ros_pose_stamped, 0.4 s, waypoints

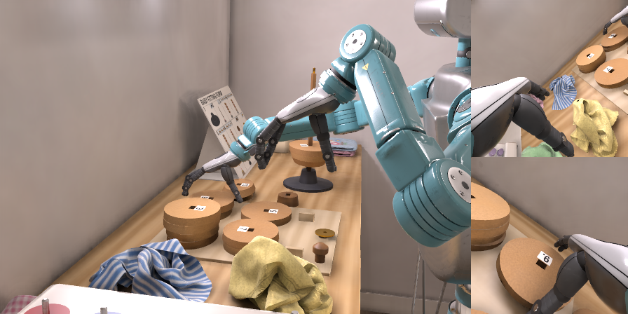R 682 -140 818, 4 23 -97, 99 8 6, 96, tips 15 -29 113, 21 123 113, 4 123 115. L 409 320 1052, 0 0 -100, -100 0 0, 96, tips 15 12 123, 21 -106 124, 4 -106 125. Base. Camera 313 1260 1289, 21 -95 -24, -98 -22 2
right_pose: {position: {x: 0.6824, y: -0.1396, z: 0.8176}, orientation: {x: -0.670, y: -0.733, z: -0.098, w: 0.063}}
right_gripper: {position: 0.0960}
right_thumb: {thumb_x: 0.0152, thumb_y: -0.0290, thumb_z: 0.1135}
right_index: {index_x: 0.0209, index_y: 0.1227, index_z: 0.1129}
right_middle: {middle_x: 0.0040, middle_y: 0.1225, middle_z: 0.1146}
left_pose: {position: {x: 0.4092, y: 0.3195, z: 1.0522}, orientation: {x: -0.707, y: 0.707, z: 0.000, w: 0.000}}
left_gripper: {position: 0.0960}
left_thumb: {thumb_x: 0.0152, thumb_y: 0.0120, thumb_z: 0.1231}
left_index: {index_x: 0.0212, index_y: -0.1057, index_z: 0.1242}
left_middle: {middle_x: 0.0041, middle_y: -0.1062, middle_z: 0.1253}
base: {forward: 0.0000, left: 0.0000, turn_left: 0.000}

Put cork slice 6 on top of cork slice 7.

right_pose: {position: {x: 0.6780, y: -0.1260, z: 0.8519}, orientation: {x: -0.670, y: -0.733, z: -0.099, w: 0.061}}
right_thumb: {thumb_x: 0.0152, thumb_y: -0.0292, thumb_z: 0.1133}
right_index: {index_x: 0.0208, index_y: 0.1227, index_z: 0.1127}
right_middle: {middle_x: 0.0041, middle_y: 0.1226, middle_z: 0.1144}
left_pose: {position: {x: 0.4093, y: 0.3195, z: 1.0522}, orientation: {x: -0.707, y: 0.707, z: 0.000, w: 0.000}}
base: {forward: 0.0002, left: -0.0007, turn_left: -0.001}
